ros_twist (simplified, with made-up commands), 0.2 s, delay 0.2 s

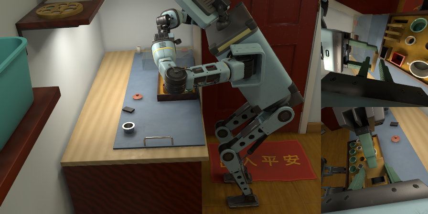R 451 -88 161, 0 71 -71, 100 -1 0, 55. L 452 -62 169, 0 -71 -70, 0 70 -71, 27. Base. Camera 359 1755 931, 7 -85 -52, -100 -3 -7

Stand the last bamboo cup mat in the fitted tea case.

right_twist: {linear: {x: 0.000, y: 0.000, z: 0.000}, angular: {x: 0.00, y: 0.00, z: 0.00}}
right_gripper: {position: 0.045}
left_twist: {linear: {x: 0.000, y: 0.000, z: 0.000}, angular: {x: 0.00, y: 0.00, z: 0.00}}
left_gripper: {position: 0.027}
cmd_vel: {linear: {x: 0.000, y: 0.000}, angular: {z: 0.00}}
